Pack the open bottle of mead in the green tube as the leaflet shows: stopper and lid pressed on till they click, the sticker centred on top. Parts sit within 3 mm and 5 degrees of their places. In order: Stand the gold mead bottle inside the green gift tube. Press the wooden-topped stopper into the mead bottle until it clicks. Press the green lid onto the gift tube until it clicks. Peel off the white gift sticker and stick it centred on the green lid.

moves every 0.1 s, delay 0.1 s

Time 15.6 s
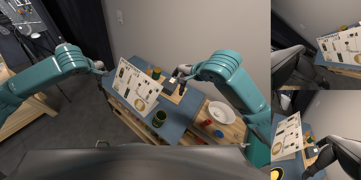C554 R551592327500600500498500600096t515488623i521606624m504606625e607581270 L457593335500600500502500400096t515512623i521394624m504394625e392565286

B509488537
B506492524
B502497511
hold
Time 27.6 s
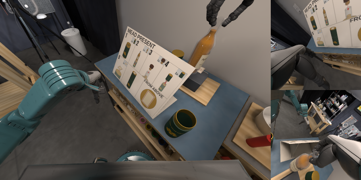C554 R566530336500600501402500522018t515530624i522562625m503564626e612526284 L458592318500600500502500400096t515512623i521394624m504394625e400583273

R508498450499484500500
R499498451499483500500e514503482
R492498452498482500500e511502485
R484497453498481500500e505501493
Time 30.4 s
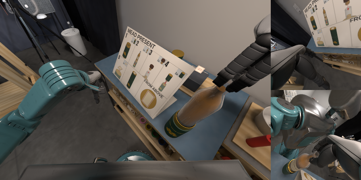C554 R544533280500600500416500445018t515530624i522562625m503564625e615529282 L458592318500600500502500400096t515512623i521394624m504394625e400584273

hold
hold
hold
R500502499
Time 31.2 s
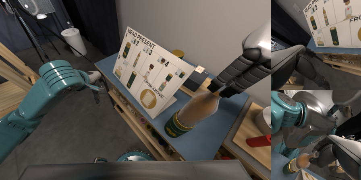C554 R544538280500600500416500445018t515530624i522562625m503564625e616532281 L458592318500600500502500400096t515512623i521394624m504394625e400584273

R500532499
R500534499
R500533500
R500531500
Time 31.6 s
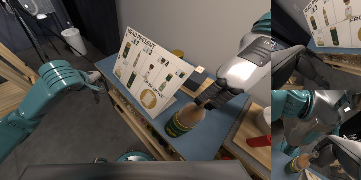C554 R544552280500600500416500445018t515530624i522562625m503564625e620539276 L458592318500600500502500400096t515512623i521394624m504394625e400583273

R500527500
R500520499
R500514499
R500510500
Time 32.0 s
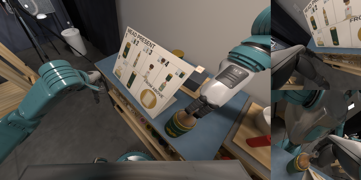C554 R544564280500600500416500445018t515530624i522562625m503564625e623544272 L458592318500600500502500400096t515512623i521394624m504394625e400583273

R500508500
R500506500
R500504500
R500502500
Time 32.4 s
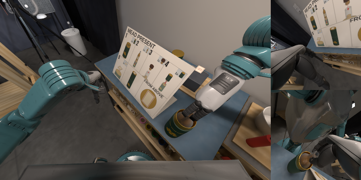C554 R544569280500600500416500445018t515530624i522562625m503564625e623546270 L458592318500600500502500400096t515512623i521394624m504394625e400583273

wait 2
Rt500510497i499494498m501495498
R500498500t500501500i500499500m500499500
R500497500t500499500i500501500m500501500
R499495500t500499500i500502500m500502500e499495502
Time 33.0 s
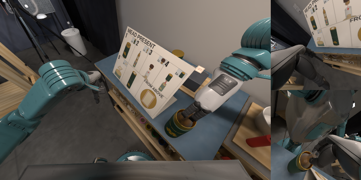C554 R544570280500600500416500445019t515529624i522563625m503564626e623546270 L458592318500600500502500400096t515512623i521394624m504394625e400584273

R499488500t500499500i500502500
R500481500t500498500i500502500m500503500
R500472500t500491500i500509500m500509500
R500465500500502500500t500491500i500509500m500509499
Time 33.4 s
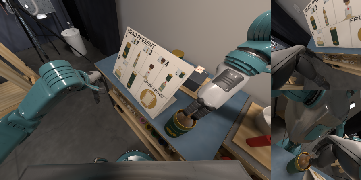C554 R544565280500600500416500445024t515527624i522566625m503566626e623544272 L458592318500600500502500400096t515512623i521394624m504394625e400584273

R500465502500506500500
R501470504500510500500i499503500
R504479513499512501500m501501500
R508487524498512503500
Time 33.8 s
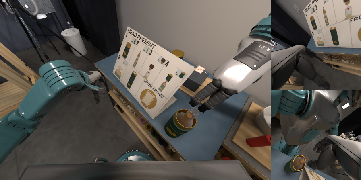C554 R544550281500600500412500452041t515519624i522574625m503575625e621538275 L458592318500600500502500400096t515512623i521394624m504394625e400584273

R513493538498511505500e503500495
R517496550498510506500e501502498
R520499557498509507500e497505504
R521502560498509508500e493506510
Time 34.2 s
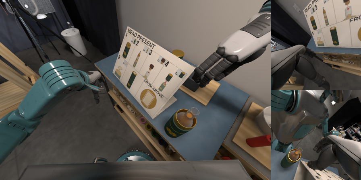C554 R548546293494600498406494466042t515518624i521575625m504575625e622538273 L458592318500600500502500400096t515512623i521394624m504394625e400583273

R519508561498509507500e490507514
R517514561499509505500e487507516
R513523557500509503500e485506518
R508532554501509500500
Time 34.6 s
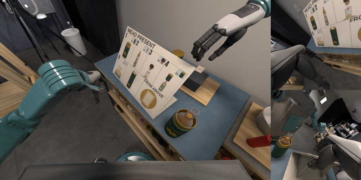C554 R557549322481598495404481481042t515518624i521575625m504575625e618541279 L458592318500600500502500400096t515512623i521394624m504394625e400583273

R504540550502509498500
R501546546502509496500
R499550542501509494500
R496552538501509493500
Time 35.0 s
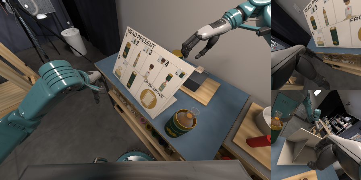C554 R560565344482598498402482494042t515518624i521575625m504575625e611545286 L458592318500600500502500400096t515512623i521394624m504394625e400584273

R494554535501509493500
R493554533501508492500
R493550528501507492500e475508514
R493543523501506493500e477506512
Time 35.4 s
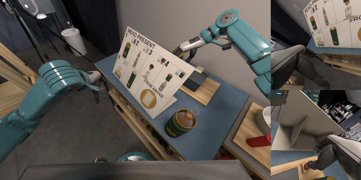C554 R559585358490600499401491506042t515518624i521575625m504575625e600551293 L458592318500600500502500400096t515512623i521394624m504394625e400583273

R495531516501504495500
R496519509501502497500
R497508504501501498500
R499503501
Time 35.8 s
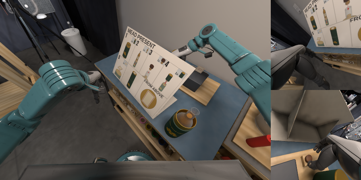C554 R557602367499600500401499513042t515518624i521575625m504575625e592553297 L458592318500600500502500400096t515512623i521394624m504394625e400583273

hold
hold
hold
R500504500t500502500i500499500
R500509501t500509499i500495499m500498500
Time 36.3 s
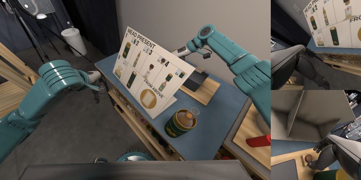C554 R556603367500600500401500514042t515518624i521575625m504575625e591553298 L458592318500600500502500400096t515512623i521394624m504394625e400584273

R499515501t500502500i500499500m500499500
R499518500t500509499i500494500m500496500
R500516500t500497501i500501501m500499501
R501512500
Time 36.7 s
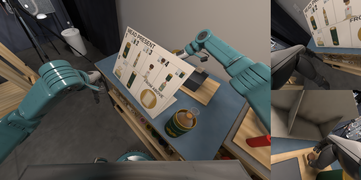C554 R556608367500600500401500514034t515524624i521572625m504574625e590556298 L458592318500600500502500400096t515512623i521394624m504394625e400584273

R500506500m500501500
hold
Ri500501500
hold
Rt500504500i500496500m500497500
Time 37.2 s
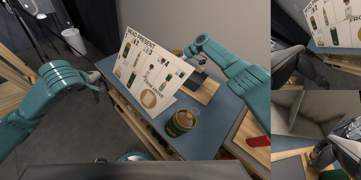C554 R556612367500600500401500514038t515521625i521573626m504574625e589557298 L458592318500600500502500400096t515512623i521394624m504394625e400584273

Rt500506500i500494500m500495500
Rt500506500i500494500
Rt500505500i500494500m500495500
R500501500t500505500i500494500m500495500
Rt500500499i500499499m500495500
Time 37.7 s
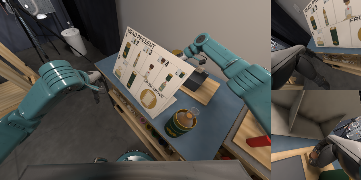C554 R556611367500600500401500514027t515526625i521567626m504568625e589557298 L458592318500600500502500400096t515512623i521394624m504394625e400584273

R500501500t500500499m500495500
Rt500508498i500493498m500499499
Rt501514497i500489498m500498499
Rt501515497m500498498
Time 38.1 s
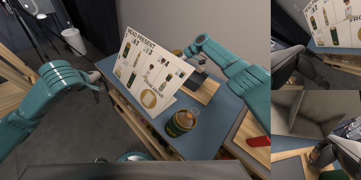C554 R556612367500600500401500514024t515526624i521566625m504565625e589557298 L458592318500600500502500400096t515512623i521394624m504394625e400584273

Rm500497499
hold
Ri499490497m500496499
Rt501512497
hold
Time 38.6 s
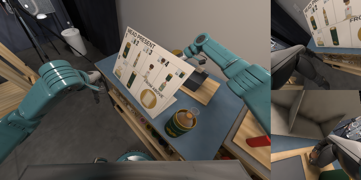C554 R556611367500600500401500514023t515528624i522565626m504566625e589557298 L458592318500600500502500400096t515512623i521394624m504394625e400584273

R500500500
R500495500
R500489500
R500483500
R501479500500499500500
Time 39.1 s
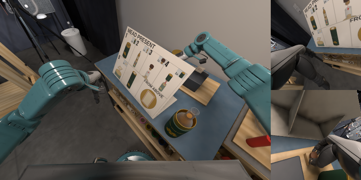C554 R556610367500600500401500514023t515527624i521565626m504565625e589556298 L458592318500600500502500400096t515512623i521394624m504394625e400584273

R502471497500495500500
R502464492500492500500
R504459480500492501500e522485493
R508455469500493501500t501514496i499490497m500496498
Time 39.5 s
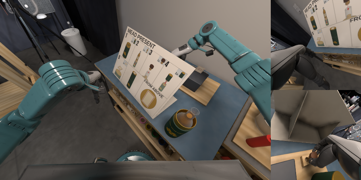C554 R557597366500600500400500507023t515527624i521565626m504565625e592551298 L458592318500600500502500400096t515512623i521394624m504394625e400583273

R512455460499495500500t501513497
R513458455499497500500t501515496i499489497
R513460453t501516496i499488497
R513461452t502517495m501495498
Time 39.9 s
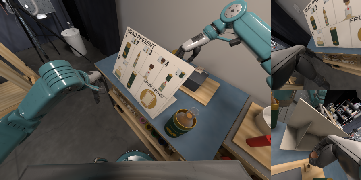C554 R561578350500600501400500500022t515527624i521565626m504565625e608547288 L458592318500600500502500400096t515512623i521394624m504394625e400584273

R511463450e530486469
R508466448499498501500e527485468
R503470445499493501500
R497474443498489500500
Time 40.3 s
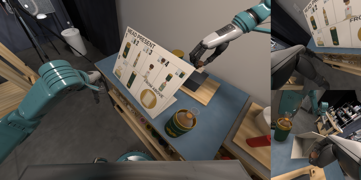C554 R566562328500600501400500498022t515528624i521565626m504565625e621541275 L458592318500600500502500400096t515512623i521394624m504394625e400584273

R488481442498483500500
R480488442499478500500
R473496445499473500500
R468502448498470501500e492501514
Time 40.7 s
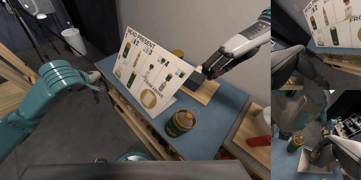C554 R561553303500600501403501475022t515528624i521565626m504565625e626538267 L458592318500600500502500400096t515512623i521394624m504394625e400584273

R466507456498471501500
R469508465499474501500
R478507476499481501500
R486505486499488500500
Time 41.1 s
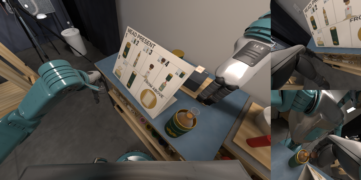C554 R548555284500600501422501438022t515528624i521565626m504565625e621539275 L458592317500600500502500400096t515512623i521394624m504394625e400583273

R493503494
R497501498499498501500
hold
hold
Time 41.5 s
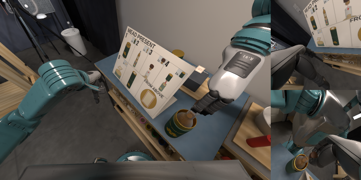C554 R544557280500600500429501430022t515528624i521565626m504565625e618541279 L458592317500600500502500400096t515512623i521394624m504394625e400583273

hold
R501503500
R502505499
R501507498
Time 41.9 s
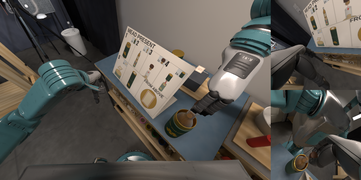C554 R544557280500600500429499429022t515528624i521565626m504565625e618541279 L458592318500600500502500400096t515512623i521394624m504394625e400583273

R500508499
R500508500
R500507500
R500507500
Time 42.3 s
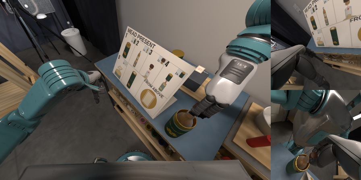C554 R544561280500600500429499429022t515528624i521565626m504565625e619542278 L458592317500600500502500400096t515512623i521394624m504394625e400583273

R500506500
R500504500
hold
hold
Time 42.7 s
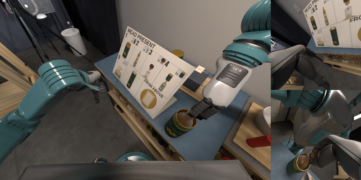C554 R544563280499600500429499429022t515528624i521565626m504565625e619544277 L458592318500600500502500400096t515512623i521394624m504394625e400583273

hold
R500498500t500508498i500493498m500498499
R500497500t499500500i500499500m500499500
R500496500t500499500i500501500m500501500
R500496500t500499500i500502500m500502500
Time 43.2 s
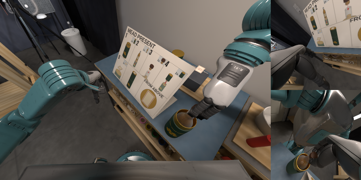C554 R544562280499600500429499429024t515526625i521566626m504566625e619543277 L458592318500600500502500400096t515512623i521394624m504394625e400583273

R499493500t501499500i500503500m500503500
R498491499500500499500t500498500i500503500m500503500
R498493499t500495500i500506500m500505500
Rt500496500i500505499m500503500
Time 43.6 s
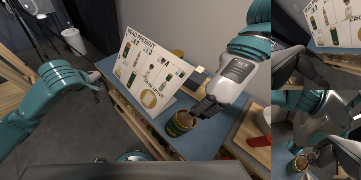C554 R544559279500600500429500429030t515524625i521569626m504569625e618542278 L458592318500600500502500400096t515512623i521394624m504394625e400583273

Ri500503499m500502500
hold
Rt500505500i500496500m500498500
Rt500506500m500495500
Rt500506500i500495500
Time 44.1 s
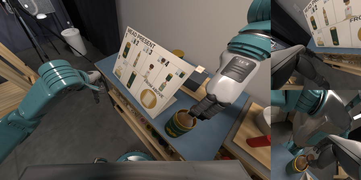C554 R544559279500600500429500429035t515522625i521572625m504571625e618542279 L458592318500600500502500400096t515512623i521394624m504394625e400583273

Rt500505500i500495500m500495500
Rt500505500i500495500m500495500
Rt500505500i500495500m500495500
Rt500504500i500495500m500495500
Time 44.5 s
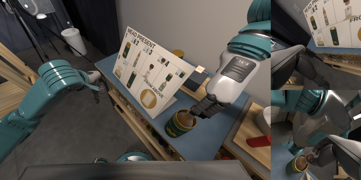C554 R544559279500600500429500429021t515529625i521566625m504565625e618542279 L458592318500600500502500400096t515512623i521394624m504394625e400583273

Rt500505500i500495500m500495500
Rt500505500i500495500m500495500
Rt500505500i500495500m500495500
Rt500505500i500495500m500495500
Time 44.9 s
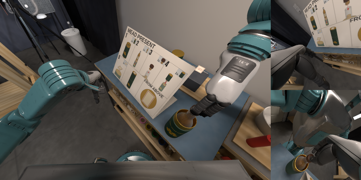C554 R544559279500600500429500429011t516534625i521560626m504560625e618542279 L458592318500600500502500400096t515512623i521394624m504394625e400583273

Rt499505500i500494500m500495500
Rt499505500i500494500m500495500
R500502500t500505498i499496498m500498499
R500504500t502518493i499488495m500494497
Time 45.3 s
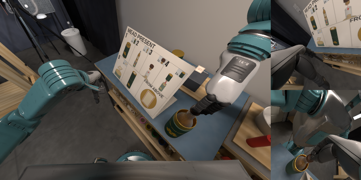C554 R544559279500600500429500429000t515541625i522553626m504553625e618542279 L458592318500600500502500400096t515512623i521394624m504394625e400583273

R500506500t504531485i498480490m501490495
R500507500t503524489i498484493m501492497
R500507500t502514494i499490496m500496499
R501509500t503515493i497489495m500496497
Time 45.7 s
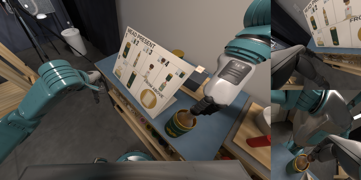C554 R544561279500600500429500429000t514546623i523550625m505550624e618543278 L458592318500600500502500400096t515512623i521394624m504394625e400583273

R501512500t505529484i495482491m500491495
R501514501t507535478i496476486m501488493
R501515502
R501517502
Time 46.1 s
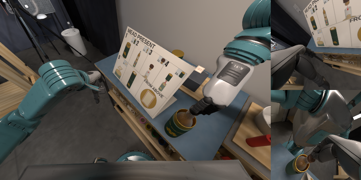C554 R544561279500600500429500430000t512547622i521548624m503549624e618543279 L458592318500600500502500400096t515512623i521394624m504394625e400584273

hold
hold
hold
R502510503t507527485i498484491m502495497
R502502503t503495502i501512504m501515504e501497499
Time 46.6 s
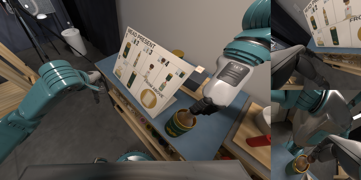C554 R544561279500600499429499430000t512548622i521547624m503548623e619543278 L458592318500600500502500400096t515512623i521394624m504394625e400584273

R502490502t502459506i503544505m500543505
R502477501500501500500t500447503i502548502m498551501
R502473505501504500500t502450499i499540497m501538498
R504477514501508500500i498520496m502519497
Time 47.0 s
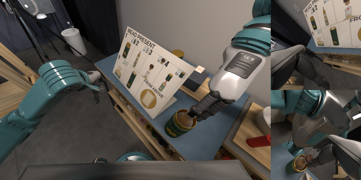C554 R544555280500600500428500431068t513508627i523589629m502593628e618541279 L458592318500600500502500400096t515512623i521394624m504394625e400584273

R508482530500516500500
R511486546500524500500i499506498
R512491556500530500500
R512495561500533500500e502493498
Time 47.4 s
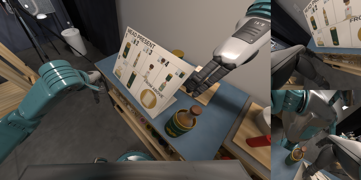C554 R548548295500600500412500453096t515490624i521604625m504604626e618537279 L458592318500600500502500400096t515512623i521394624m504394625e400584273

R512498564501534500500
R512499564501534499500
R512503564501534499500
R512508563501533500500
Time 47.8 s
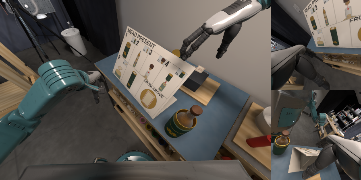C554 R553546322500600499400500502096t515490624i521604625m504605626e617535280 L458592317500600500502500400096t515512623i521394624m504394625e400583273

R512514562501532500500
R512518562501530499500e490499510
R512523560502528499500
R512527558502526499500
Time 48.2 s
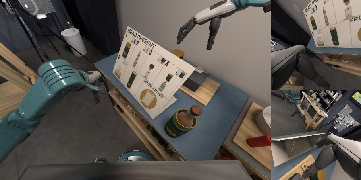C554 R558553349500600498411501546096t515490624i521604625m504605626e613535285 L458592318500600500502500400096t515512623i521394624m504394625e400584273

R512532556501525500500
R511536554501523500500
R511539551502521499500
R511541549502519499500
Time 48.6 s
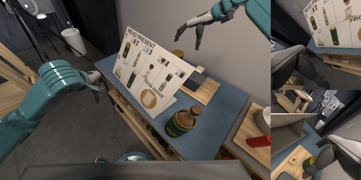C554 R564566372499600498433501574096t515490624i521604625m504605626e605538291 L458592318500600500502500400096t515512623i521394624m504394625e400583273

R510539542501516499500
R508534535501513499500
R505525524502509499500
R503516515502505499500
